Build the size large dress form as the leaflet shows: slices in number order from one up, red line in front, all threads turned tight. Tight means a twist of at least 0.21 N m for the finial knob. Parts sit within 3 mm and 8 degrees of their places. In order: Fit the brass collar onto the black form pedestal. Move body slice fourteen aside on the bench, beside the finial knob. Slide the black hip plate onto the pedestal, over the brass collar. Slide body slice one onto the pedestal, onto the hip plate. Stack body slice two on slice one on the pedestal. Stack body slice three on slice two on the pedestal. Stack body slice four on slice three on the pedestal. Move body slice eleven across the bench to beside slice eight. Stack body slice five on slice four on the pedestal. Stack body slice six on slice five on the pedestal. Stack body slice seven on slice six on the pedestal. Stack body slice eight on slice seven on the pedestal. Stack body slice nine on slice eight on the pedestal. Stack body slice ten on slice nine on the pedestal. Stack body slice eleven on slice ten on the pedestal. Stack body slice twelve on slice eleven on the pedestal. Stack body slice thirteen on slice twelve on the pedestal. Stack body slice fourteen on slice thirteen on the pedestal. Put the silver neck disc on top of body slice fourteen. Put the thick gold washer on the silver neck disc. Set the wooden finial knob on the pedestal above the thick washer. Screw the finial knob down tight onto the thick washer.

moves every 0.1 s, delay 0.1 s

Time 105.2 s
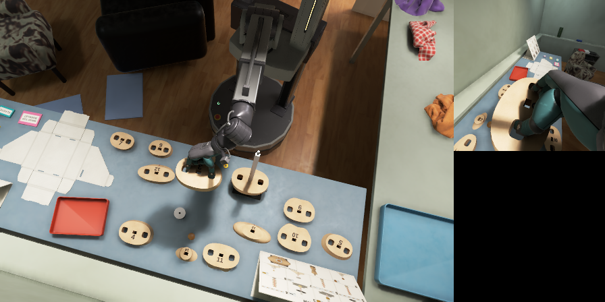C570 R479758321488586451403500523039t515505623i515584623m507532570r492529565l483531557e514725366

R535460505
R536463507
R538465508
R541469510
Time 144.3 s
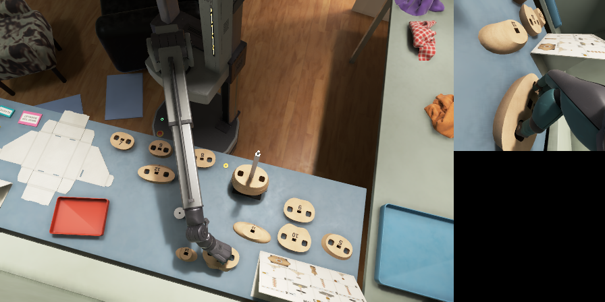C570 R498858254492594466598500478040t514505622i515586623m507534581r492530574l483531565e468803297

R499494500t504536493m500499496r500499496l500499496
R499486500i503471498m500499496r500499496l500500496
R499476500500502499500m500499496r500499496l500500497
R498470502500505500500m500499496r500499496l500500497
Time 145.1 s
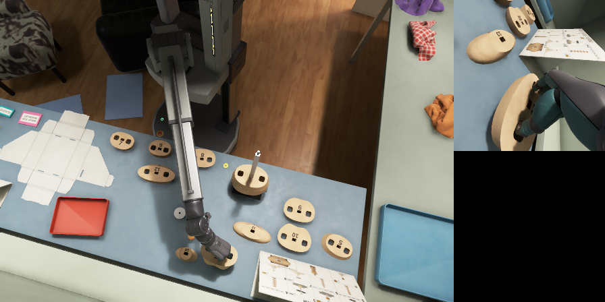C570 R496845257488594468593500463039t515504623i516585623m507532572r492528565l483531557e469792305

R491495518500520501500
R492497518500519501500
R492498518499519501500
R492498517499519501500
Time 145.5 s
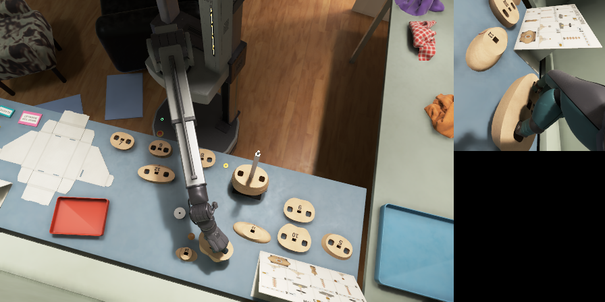C570 R492843266478594474579501438040t515504623i516585623m507533570r492529564l483531556e472790317

R492498516500519501500
R493499515500519501500
R492499515500520501500
R492500515501520501500
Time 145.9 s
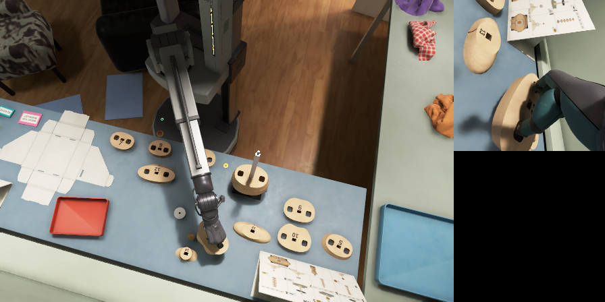C570 R489842273471594480558501419040t515504623i516585623m507533570r492529564l483531556e477789327

R493500515501519501500
R492500514500519502500
R492500514500519502500
R493501515500520501500
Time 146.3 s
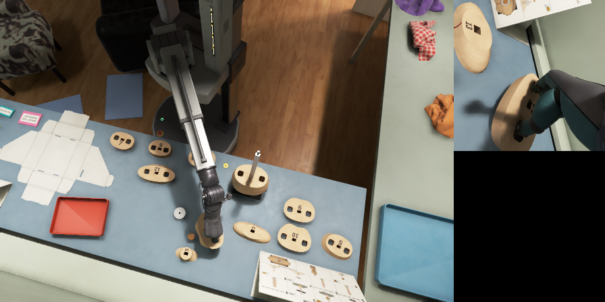C570 R485842280465593490533502405040t515504623i516585623m507533570r492529564l483531556e482789333

R492501515501520501500
R492501514501519501500
R492501514501519501500
R492502515501520502500t504537493
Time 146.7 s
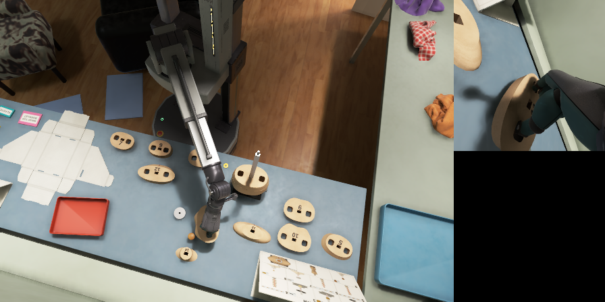C570 R482843286463593501504502400040t515504623i516585623m507533570r492529564l483531556e486790337

R492502514500520502500
R492502514500519501500
R492502515501519501500
R492502515501519501500
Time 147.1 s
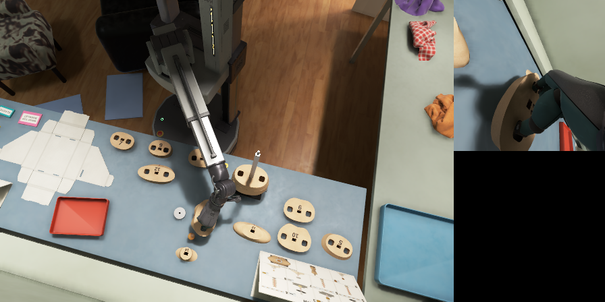C570 R479844293464592511475502403040t516504623i516585623m507533570r492529564l483531556e490791338

R491502515501519501500
R491503516501520501500
R491503517501520501500
R491503517501519501500
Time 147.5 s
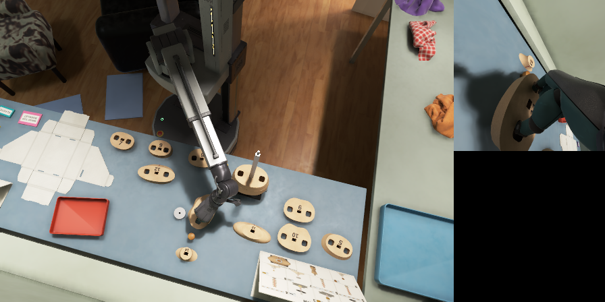C570 R476845300467592521448502414040t516504623i516585623m507533570r492529564l483531556e493792338

R491503517501519500500
R491503517502520500500
R490503518502520501500
R490503519501519501500
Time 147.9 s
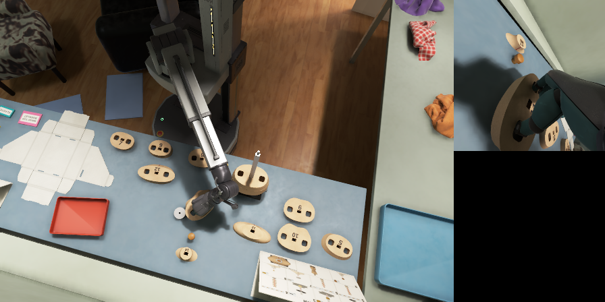C570 R472846308474592530426501433040t516504623i516585623m507533570r492529564l483531556e493793337

R490503521501519501500
R489503521501519501500
R488504523501520500500
R487505524501520500500
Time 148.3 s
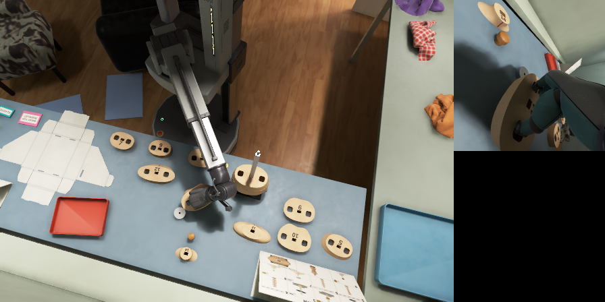C570 R469847317482591536410500456040t516504623i516585623m507533570r492529564l483531556e491794337

R488506524501518500500
R489508523502516500500
R491510518502513500500
R493511511501509500500
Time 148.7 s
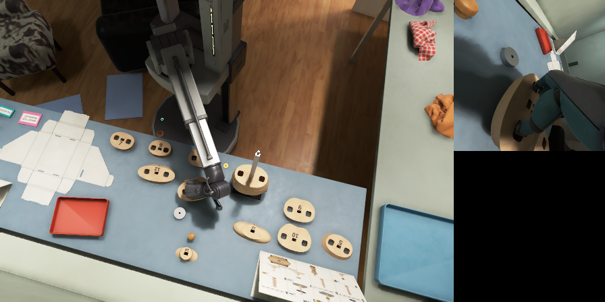C570 R464850327492591540402500482040t516504623i516585623m507533570r492529564l483531556e485797339

R497507504501505500500
R499503501
R499501500
hold
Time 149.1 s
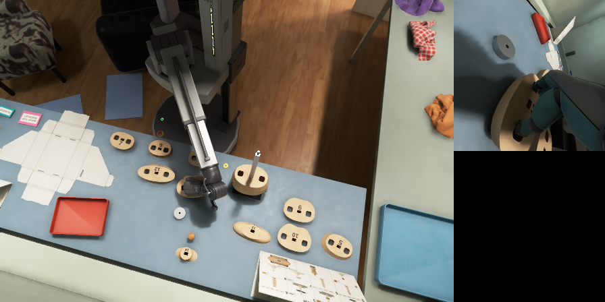C570 R463853331496591541400499491040t516504623i516585623m507533570r492529564l483531556e483800338

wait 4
R499500499
hold
hold
hold
R498502500499500500500
R498504500498501499500
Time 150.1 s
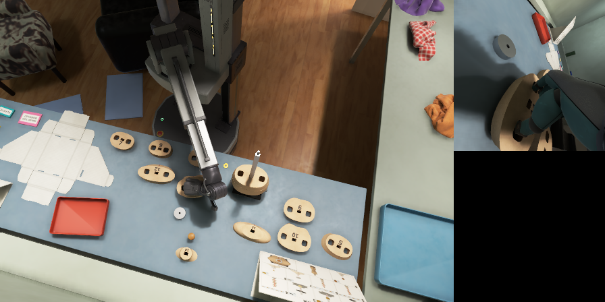C570 R463854330496591542400500491040t516504623i516585623m507533570r492529564l483531556e483800338

R498505500497501498500
R498506500497501498500
R498506500497500499500
R498505500498500499500t502529496i501479499r500500499
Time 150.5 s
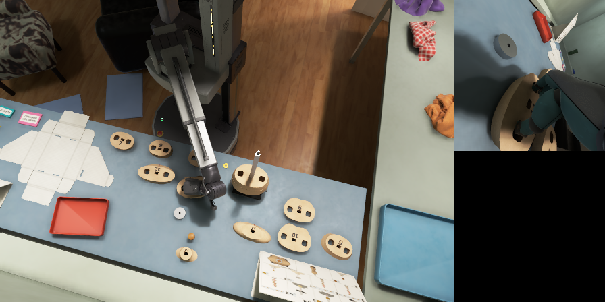C570 R463856330498592538400501492040t516504623i516585623m507533570r492529564l483531556e482801340

R499503499t501510500i500493501
Rt500499500i500501500r499500500
R499500500r499500500
Rt501499500r500500499
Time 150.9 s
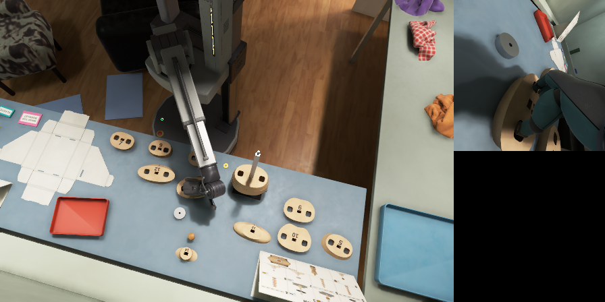C570 R462857330499593537400502492043t515502623i516587623m507533570r492529564l483531556e481802340

Rt501500500i501500500r500500499
Rt501498500i500502500
Rt500495500i500507499m500500505r500500503l500500504
Rt499497499i499508498m500501510l500500509
Rt499500500i499506499m499501511r500501509l500500506
Rt499502500i499502500m499503510l500501509
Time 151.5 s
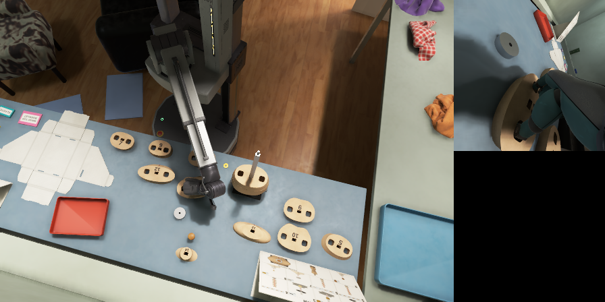C570 R462858330499593537400502492050t516498622i516593622m507533574r492529567l482530559e481802340

Rm499503507
Rt500502500i500499500m500502505r499501503
Rm500501503r499501503
Rr499501503l500501502
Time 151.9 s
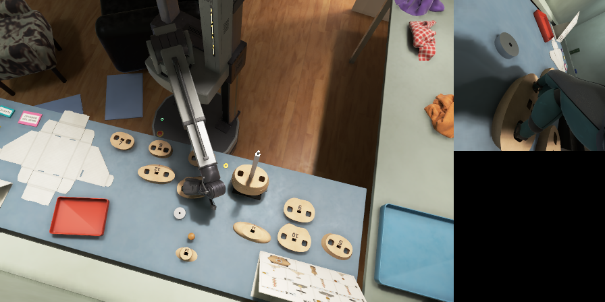C570 R462858330499593537400502492051t515500622i515595621m506536585r492530575l482531567e481802340

Rl500501502
R499497498l500501502
R499492497t500501500i500504499
R500483495499501500500t500504500i500501500
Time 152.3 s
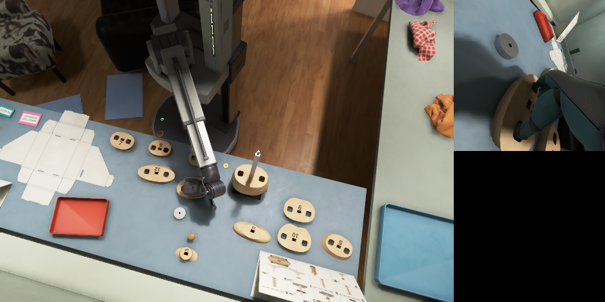C570 R462857330499593537400502492050t515501622i515594621m506536586r491531578l481532569e481802340

R502477497497501501500t500507500i500497501l501500501
R512479513492502503500t500510500i500493502
R523484532486503504500t500503500i500491502
R526487540483504506500t500501500i500496501
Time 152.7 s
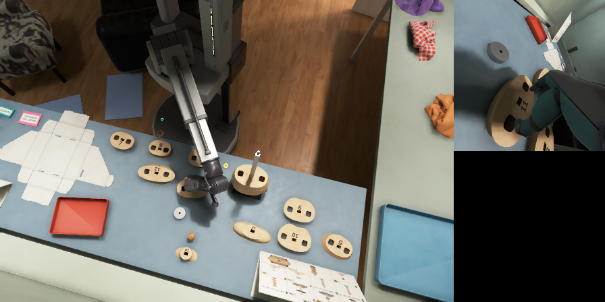C570 R466848333497596528400498495040t515508622i515591622m506536586r491531578l482532570e484795343

R524488538482504506500i500495501
R522489534483504506500i500496501
R522489533483504506500t500501500
R522489534482505506500t499502500
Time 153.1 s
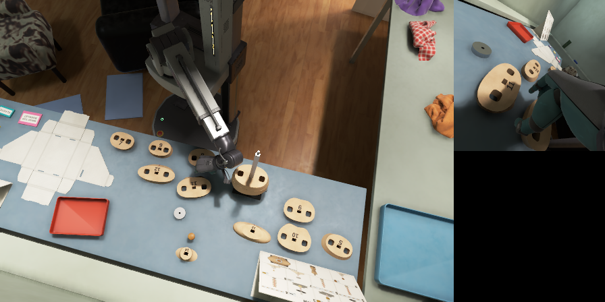C570 R476843348488599502401488502038t515508622i516585623m506536586r491531578l482532570e495791368

R523490535483505505500t499503500i499499500
R522491534485504505500t500501500i500498500
R520492531487503505500t501511499i501487500m500499498r500499497l501500499
R516494525490503503500t500501500i500501500m500500501r501500500l500501501
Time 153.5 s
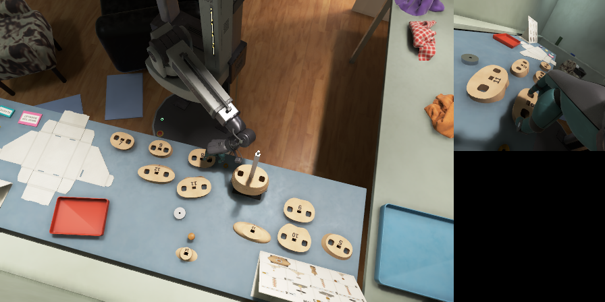C570 R486839362480596479402482512034t515511622i515582623m506536586r491531578l482532570e505790388

R511495517494502501500i499503500m500500501
R505498508m500501501r500500501
hold
hold
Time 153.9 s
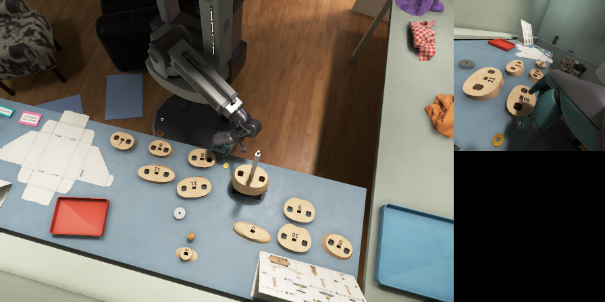C570 R490837368477593471403481515033t515512622i515583623m506536587r492531578l482533571e510790398

hold
hold
B500502500
B498506500
R499500499500500501500 B496510500
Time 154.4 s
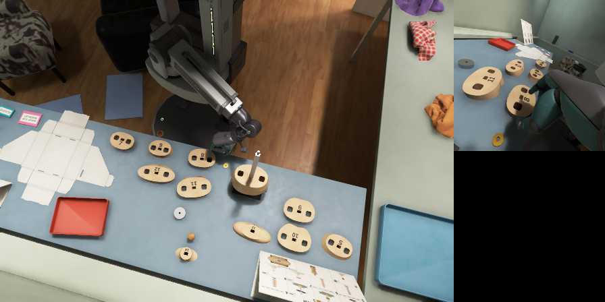C570 R490837368477593472403481515033t515512622i515583623m506536587r491531579l481533571e510790397

B494515500
R499499500500500500500 B493519500
B491523500
B490526500
